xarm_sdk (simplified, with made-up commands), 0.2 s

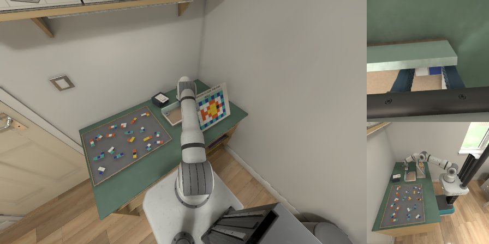R 674 -383 40, -1 0 -100, 1 -100 0, 43. Base. Head -36 51. Camera -14 106 827, 51 -37 -78, -58 -81 0
arm.set_servo_cartesian([674.1, -382.9, 39.7, -180.0, 0.5, 0.8])
arm.set_gripper_position(330)
base.move(0.0, 0.0, 0.0)
head.move(-35.6, 51.0)

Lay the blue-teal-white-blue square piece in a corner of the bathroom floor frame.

arm.set_servo_cartesian([674.1, -383.2, 39.3, -180.0, 0.5, 0.8])
arm.set_gripper_position(445)
base.move(-0.1, 0.0, 0.0)
